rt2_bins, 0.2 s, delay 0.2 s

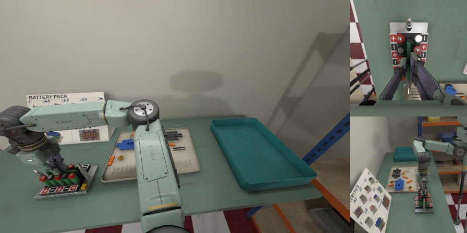R 567 427 106, 0 7 -100, 100 -2 0, 7. Base. Camera 243 -10 560, 81 -10 -58, -12 -99 0

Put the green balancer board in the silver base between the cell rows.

0 128 130 127 123 128 128 254 128 128 128
